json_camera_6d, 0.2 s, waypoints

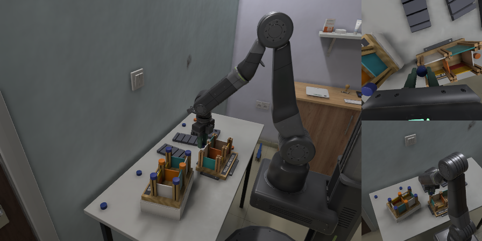R 101 111 1057, 0 88 47, 69 -34 64, 26. Base. Camera 747, 1 -88 -47
{"arm": {"position": [0.101, 0.111, 1.057], "rotation": [-0.728, -0.329, 0.602, 0.686, -0.343, 0.642], "gripper": 0.026}, "base": [0.000, 0.000, 0.000]}

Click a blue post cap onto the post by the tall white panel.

{"arm": {"position": [0.101, 0.119, 1.061], "rotation": [-0.728, -0.330, 0.601, 0.686, -0.342, 0.642], "gripper": 0.001}, "base": [0.000, 0.000, 0.000]}
